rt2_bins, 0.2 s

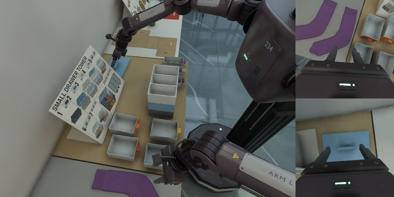R 714 -433 67, 42 -13 -90, -29 -96 0, 95. L 510 298 150, 50 0 -86, 0 -100 0, 47. Base. Camera 530 468 812, -1 -61 -79, -100 6 -4

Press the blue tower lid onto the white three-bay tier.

0 128 128 128 128 128 128 35 128 128 128 128 128 128 145 128 128 128
